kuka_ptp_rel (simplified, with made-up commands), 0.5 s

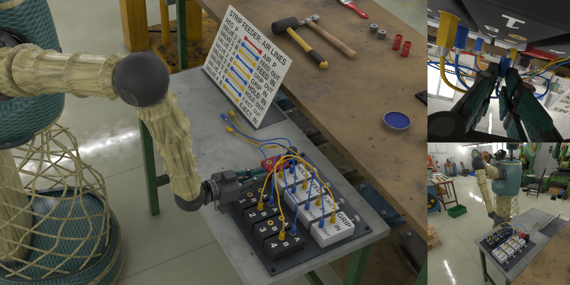R joints 120 39 -5 114 -52 70 -8, 752 -410 851, 94 30 -16, -31 95 0, 13. Torso joints 636. Base. Camera 431 -1490 2052, 12 72 -69, 99 -16 0

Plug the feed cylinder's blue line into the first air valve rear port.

PTP_REL {A1 -4.75, A2 1.39, A3 2.94, A4 -2.33, A5 -1.36, A6 5.63, A7 -1.37}
GRIP(0.0)
